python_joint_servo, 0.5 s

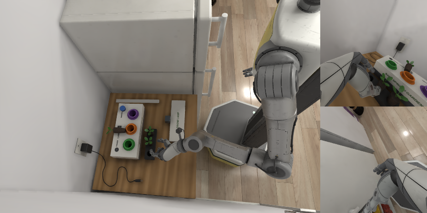R joints -48 31 -40 111 115 28 34, 117 -188 803, 81 51 -29, 8 -58 -81, 104, tips 9 -10 133, 25 112 135, 7 113 135, -11 113 131. L joints -29 24 -2 112 -28 -39 129, 423 500 980, 78 -16 -60, -18 -98 2, 29, tips 13 -19 134, 16 -82 135, 7 -47 80, -11 -43 71. Torso joints 944. Base. Camera 182 645 2046, 27 -30 -92, -90 -41 -13
right.servo_j([-0.838, 0.549, -0.690, 1.933, 2.000, 0.486, 0.590])
right.gripper.move(0.104)
right.move_thumb(0.009, -0.010, 0.133)
right.move_index(0.025, 0.112, 0.135)
right.move_middle(0.007, 0.113, 0.135)
right.move_ring(-0.011, 0.113, 0.131)
left.servo_j([-0.503, 0.422, -0.027, 1.960, -0.494, -0.680, 2.253])
left.gripper.move(0.029)
left.move_thumb(0.013, -0.019, 0.134)
left.move_index(0.016, -0.082, 0.135)
left.move_middle(0.007, -0.047, 0.080)
left.move_ring(-0.011, -0.043, 0.071)
torso.move(0.944)
base.move(0.000, 0.000, 0.000)

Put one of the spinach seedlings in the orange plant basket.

right.servo_j([-0.838, 0.549, -0.690, 1.933, 1.999, 0.485, 0.590])
left.servo_j([-0.390, 0.376, -0.044, 1.812, -0.544, -0.639, 2.263])
left.gripper.move(0.026)
left.move_thumb(0.013, -0.020, 0.134)
left.move_index(0.016, -0.081, 0.135)
left.move_middle(0.007, -0.048, 0.080)
left.move_ring(-0.010, -0.043, 0.071)
